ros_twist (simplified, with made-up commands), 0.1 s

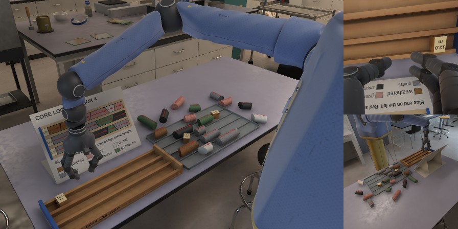R 807 75 111, 4 1 -100, 50 87 3, 35, tips 0 -29 176, 15 28 178, -15 28 178. Base. Camera 102 650 857, 42 -75 -51, -87 -49 0

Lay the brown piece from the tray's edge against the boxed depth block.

twist: {linear: {x: -0.063, y: -0.275, z: 0.000}, angular: {x: 0.00, y: -0.01, z: -0.59}}
gripper: {position: 0.036}
thumb: {thumb_x: 0.000, thumb_y: 0.000, thumb_z: 0.000}
index: {index_x: 0.000, index_y: 0.012, index_z: -0.001}
middle: {middle_x: 0.000, middle_y: 0.000, middle_z: 0.000}
cmd_vel: {linear: {x: 0.000, y: 0.000}, angular: {z: 0.00}}
